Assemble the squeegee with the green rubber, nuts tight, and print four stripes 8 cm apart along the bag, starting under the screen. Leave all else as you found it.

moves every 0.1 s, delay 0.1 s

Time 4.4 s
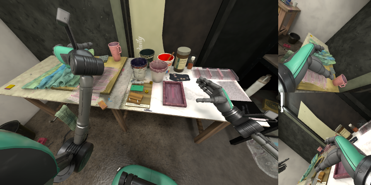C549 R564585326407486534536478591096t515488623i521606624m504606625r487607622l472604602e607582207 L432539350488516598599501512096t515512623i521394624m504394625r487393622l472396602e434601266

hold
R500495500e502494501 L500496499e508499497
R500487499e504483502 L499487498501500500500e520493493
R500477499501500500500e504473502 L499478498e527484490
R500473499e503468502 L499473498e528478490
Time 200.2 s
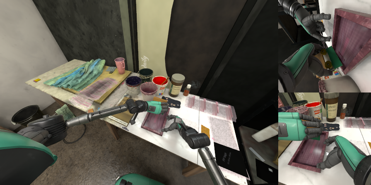C544 R536640323442576527550507586080t515499625i523594625m506594626r490540566l478539560e567608204 L525632352534557575410496544083t515500624i521402625m504402625r487403622l473405607e414583289

hold
L502500502
Lr501507501l500504502
hold
R500501500 L500501501
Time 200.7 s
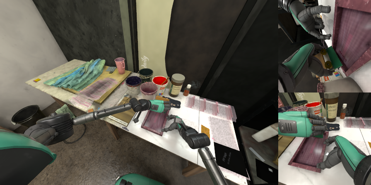C544 R536640323442576527550507586080t515499625i523594625m506594626r490540566l478539560e567608204 L528633354534556575410496544083t515500624i521402625m504402625r488402622l473405607e420583291

R500505500 L500504506500499499500
R500509500 L501506511
R500509499 L502508515499499498500
R500509499 L501509515
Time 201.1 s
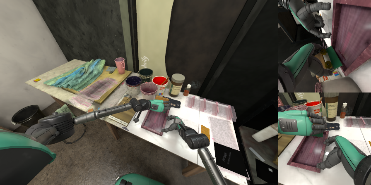C544 R536643323442576527550507586080t515499625i523594625m506594626r490540566l478539560e567608204 L528635357534556575410497543083t515500624i521402625m504402625r488403622l473405607e422582294

R500508500 L500510511
R500509499499500500500 L500510506
R500509499t498500500i499501500 L500510503
Ri498501500 L500509501
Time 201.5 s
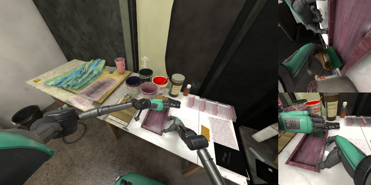C544 R536644324441576529550506586080t518499625i525594625m506594626r490540566l478539560e567608205 L528639362535556575410498543083t515500624i521402625m504402625r488403622l473405607e425581296

Rt496501500 L500505501
Rt495501500i497502500
Rt494501500i496502500 Lt501450492i500532500m501510500l500503501
Rt494501499
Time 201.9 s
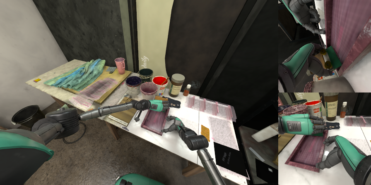C544 R536644324441576529550506586080t518499625i525593626m506594626r490540566l478539560e567608205 L528641362535556575410499543083t515500624i521402625m504402625r487402622l472405607e425581296

Rt493501499i496502500 L499501499500500500500
Ri496502500 L497502495
Rt493501500 L495502489e491498498
Ri496502500 L493503483e487501494
Rt493502500i496502499 L491503479
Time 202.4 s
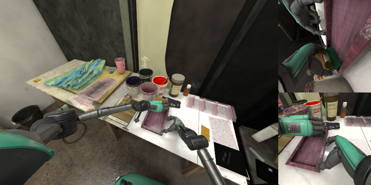C544 R536644324441576529550506586080t516499624i524593626m506594626r490540566l478539560e567608205 L527640359535555576409499543083t515500624i521402625m504402625r487402622l472405607e422581295

Ri496503499 L490503477
L489502477t503450492r501506500
L489502477
Rt494503500 L489502478
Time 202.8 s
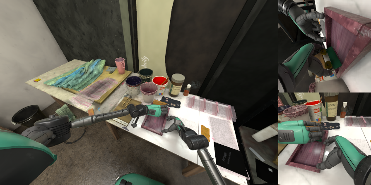C544 R536643324441576529550506587081t515498624i524594625m506594626r490540566l478539560e567608205 L523640350535555576410499543083t514500624i521402625m504402625r487402622l472405607e415586287

L489502479r501507501
Ri496503500 L489502478499500500500
Rt494503500 L490502478
L490502478
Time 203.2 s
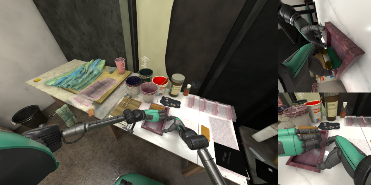C544 R536643324441576529550506587080t515499624i523594626m506594626r490540566l478539560e567608205 L519641341535555576410499543083t514500624i521402625m504402625r487402622l473405607e410588279

Ri497504499 L491502480t504451492m500510500
L492499484
L495492491
Rt495503500 L498482498
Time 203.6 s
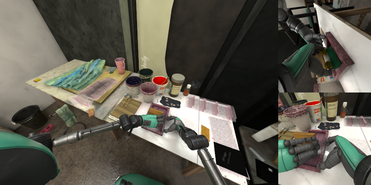C544 R536643324441576528550506587080t515499624i523594625m506594626r490540566l478539560e567608205 L516640333535556575410499543083t516500624i521402625m504402625r487402622l473405607e405589274

L499473502
L493472506
L481479514
R499508499 L470489522
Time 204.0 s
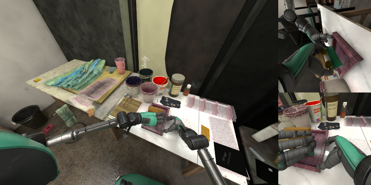C544 R536643324441576528550506587080t515499624i523594625m506594626r490540566l478539560e567608205 L513630334535556575410499543083t517500624i521402625m504402625r488403622l473405607e401583276

R499501499t495503500 L465496525e478462516
R500493499t495503500 L467499523i499533500r500506500e483463515
R500488500i499502500 L475499518500500501500e489470512
R500486500t501500500i502499500 L483498512e494480508
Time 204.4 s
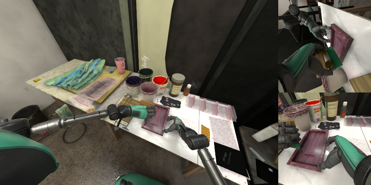C544 R536642323442576527550507586079t511501624i521597625m506595625r490540566l478539560e567608204 L501628342535556575410499543083t517500624i521402625m504402625r487403622l473406607e394571280

Rt504498500i503497501 L492499505
Rt505497500
Ri501498500
hold
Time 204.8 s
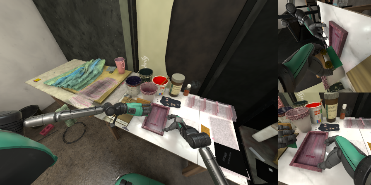C544 R536639323442576527550507586080t515500624i524595626m506595625r490540566l478539560e567608204 L496627345535556575410498543083t517500624i521402625m504402625r487403622l473406607e392566282

R500499500500498500500t500504500i500498500m500496500
R501499501502494498500t500510500i500493500m500491500
R501500503504489496500t500512500i500487500m500488500 Lt500451492r501507501
R500501505507483493500t500512500m500488500
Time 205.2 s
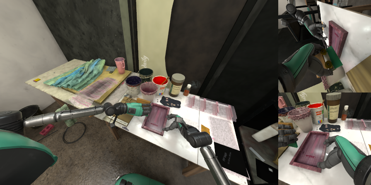C544 R536639324442577525543504590064t515508624i524587625m506587626r490540566l478539560e571607206 L496627345535556575410499543083t517500624i521402625m504402625r487403622l473405607e392566282

R500500506509477491500t500511500i500488500m500488500
R501500507510473490500t500510500i500488500m500488500
R502500507511472489500t500509500i500488500m500488500
R502500507511472489500t500509500i500495500m500494500
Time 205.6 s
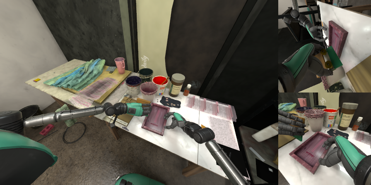C544 R537639326446583515507486599037t515520624i524572625m506572626r490540566l478539560e587600214 L496627345535556575410498543083t517500624i521402625m504402625r487403622l473406607e392566282

R501499506511471489500t500503500i500495500m500496500
R501499506511471489500t500503500
R501499506511471489500t500503499m500497499
R501499507511471489500t500500499m500499500
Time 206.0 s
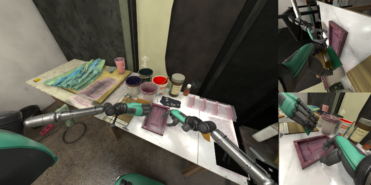C544 R538639329456589508464474590028t515525624i524567625m506568625r490540566l478539560e597592226 L496627345535556575410498543083t517500624i521402625m504402625r487403622l473406607e392566282

R500499507511471489500t500503499i500498499m500498499
R500500506511471489500t501509499i500495499m500496499r500500498l501500498
R500500506511472489500t501516496i499492498m500493497r500500497l501500497 Lt499451491i499534499r501506500
R500499506511474489500t500498501i500502501m500502501r500500499l501500499
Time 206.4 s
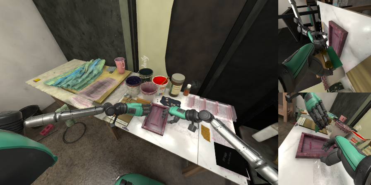C544 R538639331467594507428470562015t516533623i523563624m506563624r490540564l479539558e595589236 L496627345535556575410498543083t517500624i521402625m504402625r487403622l473405607e392566282

R501499505510477491500t499493502r500500502l500500501
R501500503507483493500m500505502r500500502
R500500502504489495500
R500500501502494497500
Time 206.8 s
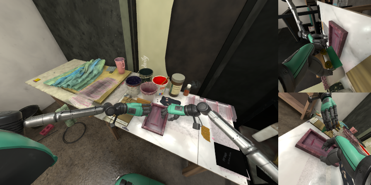C544 R539639333475596509412474538025t515527625i524567626m506567625r490540566l479539559e593588242 L496627345535556575410498543083t516500624i521402625m504402625r488403622l473405607e392566282

hold
hold
R500504501500501500500 Lt500452492r501507501
R500509501500502500500
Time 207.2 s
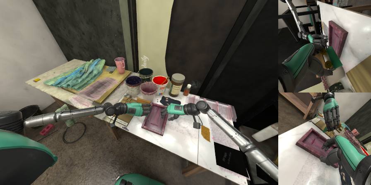C544 R539640334476597510411474537026t515526625i524567626m506567625r490540566l479539559e593587243 L496627345535556575410499543083t516500624i521402625m504402625r488403622l473405607e392566282

R500511501
R501511500
R501510500
R500509499
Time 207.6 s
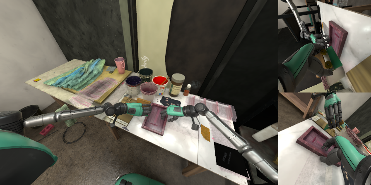C544 R539645334476597510411474538026t515526625i524567626m506567625r490540566l479539559e591589243 L496627345535556575410499543083t516500624i521402625m504402625r488403622l473405607e392566282

R499505500
hold
hold
hold
R500501499501500500500t500506500i500494500m500495500
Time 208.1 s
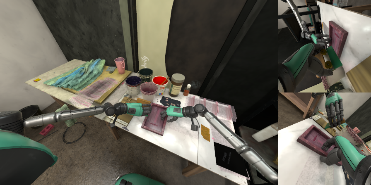C544 R539645334476597510411474538025t515527624i524567626m506567625r490540566l479539559e591589244 L496627345535556575410498543083t516500624i521402625m504402625r488403622l473405607e392566282

R500500499
R500499500499500501500i500494500m500495500
R500499501498500501500t500505500i500494500m500494500
R500499500t500505500i500495500m500495500
